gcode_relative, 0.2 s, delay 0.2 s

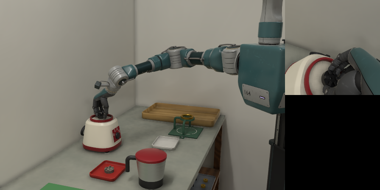R 533 -515 155, -1 0 -100, 48 -88 0, 31, tips 15 25 124, 21 71 125, 4 70 125, -13 66 122, -28 68 109. Base. Camera 795 839 579, -32 -92 -23, -95 33 0

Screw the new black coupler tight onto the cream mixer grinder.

G91 G1 X0.2 Y-0.4 Z0.2 A-0.5 B-0.1 C-21.6 S15.8
